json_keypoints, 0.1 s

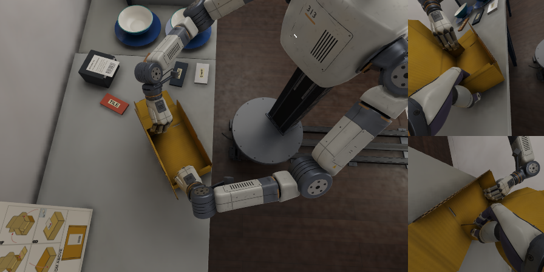R 601 -149 828, 37 2 -93, -6 100 0, 0, tips 14 41 124, 19 53 125, 5 52 125, -13 51 120, -28 50 109. L 607 90 798, 1 2 -100, 6 100 2, 4, tips 16 -44 122, 21 -62 124, 5 -63 123, -12 -64 121, -27 -64 109. Base. Camera 662 228 1728, -19 -26 -95, -83 55 1
{"right": {"points": [557.2, -151.5, 939.5, 601.8, -159.2, 827.9, 600.6, -139.2, 827.9], "thumb": [14.3, 40.9, 124.3], "index": [19.1, 53.3, 124.7], "middle": [4.5, 52.3, 124.8], "ring": [-12.6, 50.5, 120.1], "little": [-27.6, 50.0, 109.3]}, "left": {"points": [605.8, 88.0, 918.3, 607.5, 101.9, 798.6, 606.2, 78.1, 798.1], "thumb": [15.7, -43.6, 122.4], "index": [21.3, -61.5, 124.3], "middle": [4.6, -63.4, 123.4], "ring": [-12.2, -64.0, 121.0], "little": [-27.2, -64.5, 109.1]}, "base": [0.0, 0.0, 0.000]}

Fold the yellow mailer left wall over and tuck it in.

{"right": {"points": [558.9, -152.9, 935.2, 602.5, -160.3, 823.2, 601.4, -140.3, 823.2], "thumb": [15.8, 70.0, 110.1], "index": [19.8, 33.7, 114.8], "middle": [4.5, 43.6, 121.0], "ring": [-11.5, 44.5, 117.2], "little": [-27.4, 49.8, 109.0]}, "left": {"points": [606.5, 83.5, 902.7, 606.6, 99.3, 783.4, 605.6, 79.3, 782.4], "thumb": [18.7, -67.7, 110.4], "index": [20.3, -49.8, 120.3], "middle": [4.6, -59.0, 121.9], "ring": [-12.2, -61.2, 120.0], "little": [-27.1, -62.6, 108.4]}, "base": [0.1, -0.1, 0.000]}
